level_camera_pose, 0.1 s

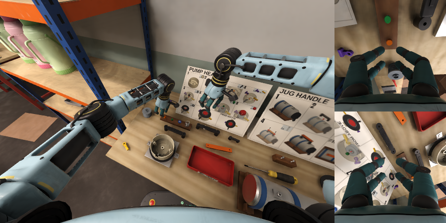R 200 404 367, 0 100 0, -83 0 -56, 23, tips 19 -20 131, 19 19 131, -19 19 131, -19 -19 131. L -33 533 435, -11 99 5, -46 0 -89, 23, tips 19 20 131, 19 -19 131, -19 -19 131, -19 19 131. Base. Camera 597, 0 77 63, 100 0 0
R550601342500600500417500444023t500500500i500500500m500500500r500500500 L492633359489599505454500411023t500500500i500500500m500500500r500500500 B500500500

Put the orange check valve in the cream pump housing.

R550601342500600500417500444024t500500499 L492639359489599505458500409023
